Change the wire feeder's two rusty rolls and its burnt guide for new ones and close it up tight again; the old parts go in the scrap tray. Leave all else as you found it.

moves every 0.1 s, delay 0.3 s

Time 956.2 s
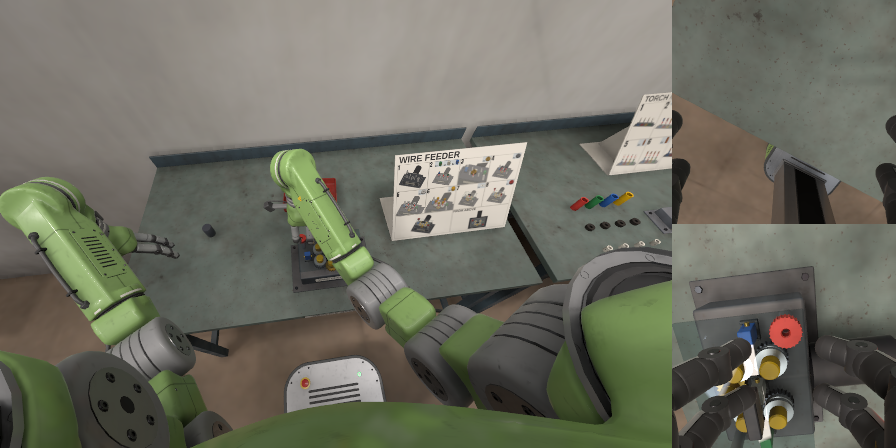C558 R472666346499600499493501600042t518471646i518529646m482529647r482472646e517628288 L377651312500600500579500561126t518574647i518426647m482426647r482574647e427610257 E492558

R488488481500485500500t500482500i500519500m500518500r500482500e497487491
R489489482500485500500t500483500i500519500m500519499r500482500
R488487483500485501500t500486501i500518500m500518500r500482500e497486493
R487487483500485501500t501484500i500517500m500518500r500482500
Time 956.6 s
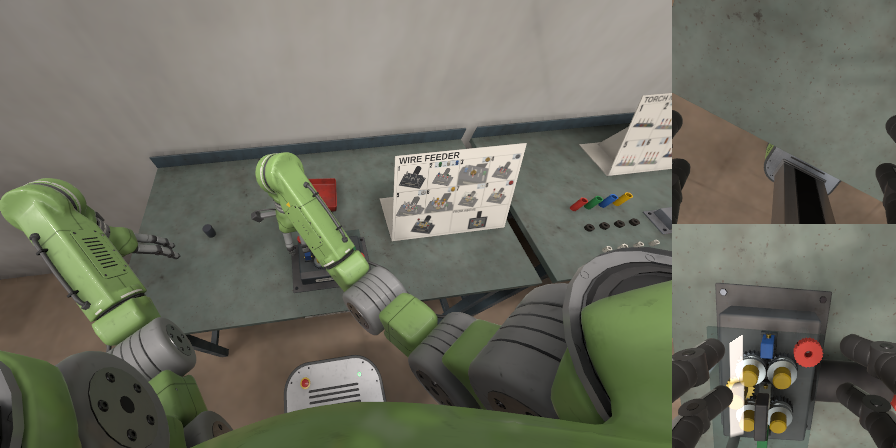C558 R467662339500600499473501596080t518452646i518547647m482547647r482452647e515626285 L377652312500600500579500561126t518574647i518426647m482426647r482574647e427611257 E492558

R487487482500485500500t501488500m500512500e496484493
R487487483500485500500t500492499
R487486483500485500500t500498500e495482494
R488488482500485500500
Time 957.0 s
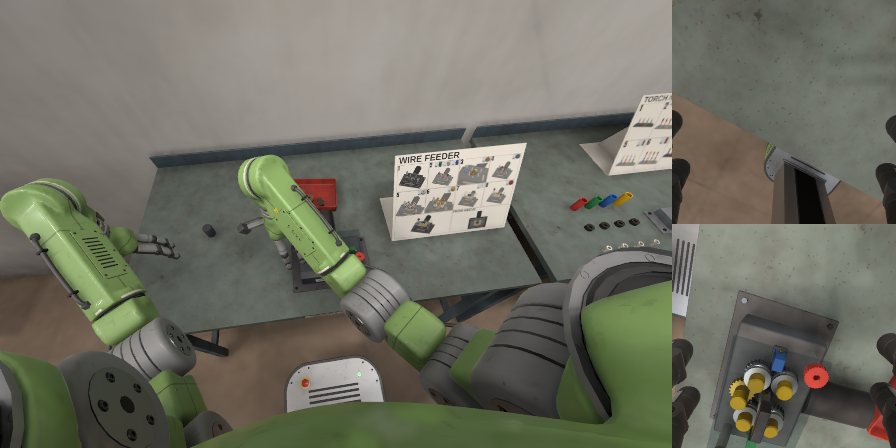C558 R461657332499600499451500587125t518430647i518571647m482572647r482429647e514620282 L377652312500600500579500561126t518574647i518426647m482426647r482574647e427611257 E492558

R489489481500485500500e497485493
R491491484500488500500
R494494489499492500500
R497497494499496500500
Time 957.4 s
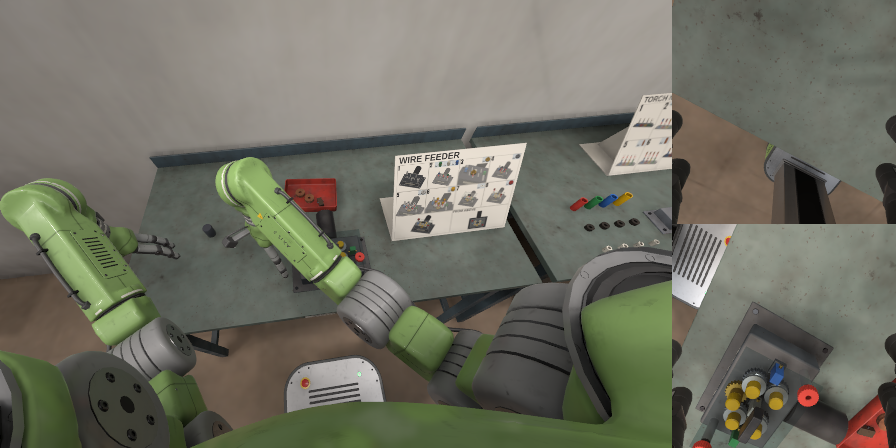C558 R455652325500600500433500574126t518426647i518574647m482574647r482426647e512614278 L377652312500600500579500561126t518574647i518426647m482426647r482574647e427611257 E492558

R500498498
R502499499500500501500
hold
hold
